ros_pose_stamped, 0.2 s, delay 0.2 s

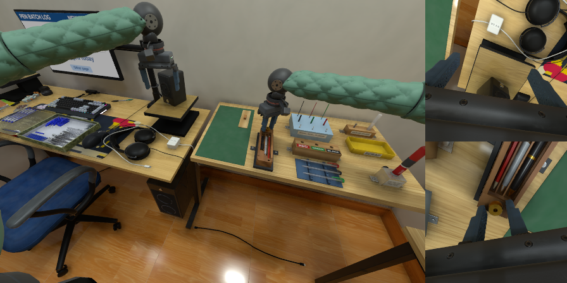R 751 -159 63, 1 0 -100, -50 87 -1, 32. L 733 286 236, 0 0 -100, 0 100 0, 110. Camera 146 12 498, 74 9 -67, 13 -99 0
right_pose: {position: {x: 0.7512, y: -0.1586, z: 0.0630}, orientation: {x: -0.258, y: 0.966, z: -0.003, w: 0.003}}
right_gripper: {position: 0.0315}
left_pose: {position: {x: 0.7333, y: 0.2859, z: 0.2355}, orientation: {x: 0.000, y: -1.000, z: 0.000, w: 0.001}}
left_gripper: {position: 0.1100}

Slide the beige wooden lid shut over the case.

right_pose: {position: {x: 0.7651, y: -0.1501, z: 0.0914}, orientation: {x: -0.228, y: 0.974, z: 0.001, w: 0.003}}
left_pose: {position: {x: 0.7326, y: 0.2857, z: 0.2362}, orientation: {x: 0.001, y: -1.000, z: -0.001, w: 0.001}}
